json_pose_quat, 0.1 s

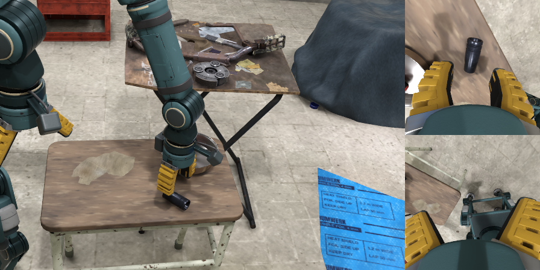R 520 71 830, 0 0 -100, 0 -100 0, 87. L 545 408 564, 0 0 -100, 10 -99 0, 51. Camera 1038 -230 1321, -45 65 -61, 77 63 11
{"right": {"position": [0.520, 0.071, 0.830], "rotation": [0.000, 1.000, 0.000, 0.001], "gripper": 0.087}, "left": {"position": [0.545, 0.408, 0.564], "rotation": [0.000, -0.999, -0.052, -0.001], "gripper": 0.051}}

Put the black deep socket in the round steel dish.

{"left": {"position": [0.547, 0.406, 0.564], "rotation": [0.000, -0.999, -0.044, -0.002], "gripper": 0.049}}
